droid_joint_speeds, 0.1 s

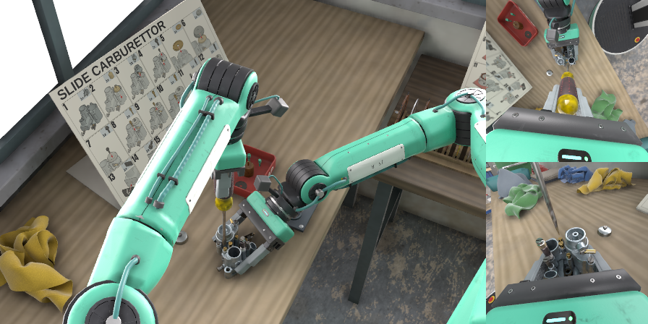R joints 66 52 -83 115 -91 24 -20, 560 -60 20, 29 84 -47, 94 -33 0, 75. L joints 112 9 -89 83 107 -100 -54, 563 -44 259, 5 7 -100, -78 62 0, 31. Torso joints 504. Base. Camera 139 433 1053, 40 -51 -76, -79 -61 -1

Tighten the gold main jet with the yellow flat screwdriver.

[0.01, 0.01, 0.01, 0.00, 0.02, 0.00, -0.01, 0.41, 0.18, -0.17, -0.23, -0.21, 0.27, 0.07, 1.32, 1.00, -0.005, 0.000, 0.000, 0.00]
